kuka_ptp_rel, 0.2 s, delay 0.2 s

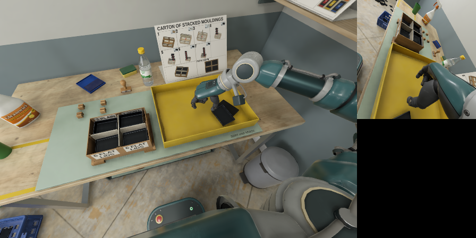R joints 74 78 -78 120 96 -56 -27, 441 -215 138, 5 -8 -100, 43 90 -5, 38, tips 15 10 124, 15 83 125, 6 43 75, -10 40 66, -21 39 60. Torso joints 647. Base. Camera 121 -23 577, 55 -14 -83, -26 -97 0

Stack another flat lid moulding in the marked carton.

PTP_REL {A1 -2.09, A2 4.32, A3 -0.36, A4 -1.50, A5 -1.85, A6 4.16, A7 2.15}
GRIP(38.5)
